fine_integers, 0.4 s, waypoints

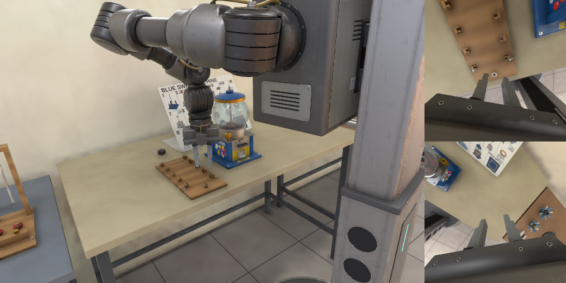R 424 -401 381, 19 -8 -98, 66 -72 19, 37. L 363 145 93, 0 0 -100, -64 -77 0, 30. Base. Camera -277 669 497, 69 -62 -37, -68 -73 -7
42386,-40110,38122,27765,10964,2204,3705,36259,14492,9349,-29495,10721,-29,2997,0,0,0

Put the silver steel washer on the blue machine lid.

42422,-40059,38140,27760,10969,2201,3705,34674,15657,2882,-29528,10717,4,2997,-4,0,2
